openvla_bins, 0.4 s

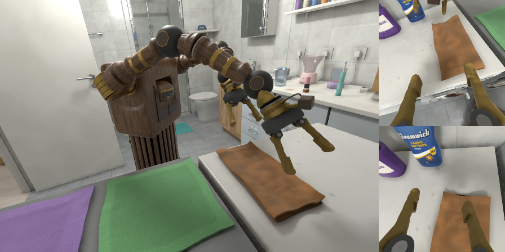R 277 74 426, 49 85 -18, -87 48 -8, 92. L 206 -22 667, 26 88 -39, -96 18 -22, 92. Camera 370, -8 -91 -40

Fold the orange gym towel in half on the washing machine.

112 104 141 128 129 129 254 114 102 146 127 128 128 254
